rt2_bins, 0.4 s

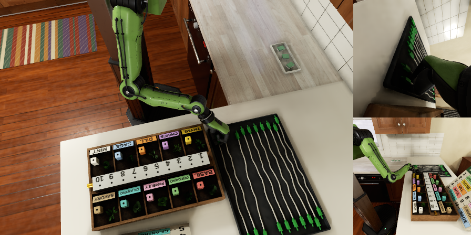R 493 -411 934, 13 -55 -83, 98 18 3, 1, tips 14 35 123, 16 58 124, 6 44 73, -10 40 65. Base. Camera 428 -792 1934, -14 41 -90, 96 28 -2

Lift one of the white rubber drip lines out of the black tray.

0 128 128 128 128 128 128 255 127 127 128 128 129 128 128 128 126 128 128 126 128 128 128
